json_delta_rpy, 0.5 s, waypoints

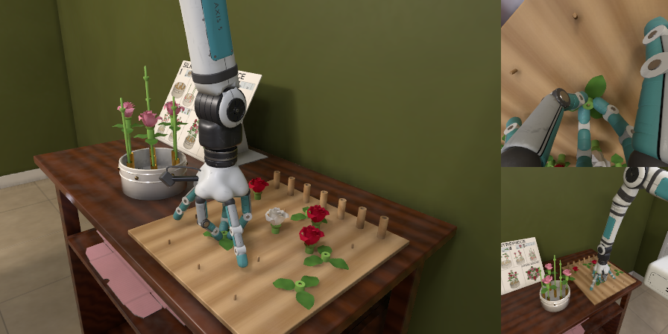R 519 29 25, 0 -1 -100, 100 1 0, 13, tips 0 -5 145, 103 -33 137, 12 15 146, -12 15 146, -104 -33 137. Base. Camera 135 -471 418, 63 69 -37, 75 -66 3

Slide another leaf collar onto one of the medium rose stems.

{"arm": {"position": {"x": -0.6, "y": 0.2, "z": 23.3}, "rotation": {"roll": 0.0, "pitch": 0.1, "yaw": 0.0}, "grip": 0.00, "thumb": {"thumb_x": 0.0, "thumb_y": 4.5, "thumb_z": -2.9}, "index": {"index_x": -11.6, "index_y": 3.5, "index_z": 6.8}, "middle": {"middle_x": -6.0, "middle_y": -6.0, "middle_z": -4.0}, "ring": {"ring_x": 4.8, "ring_y": -5.2, "ring_z": -3.4}, "little": {"little_x": 7.6, "little_y": 2.5, "little_z": 4.2}}}
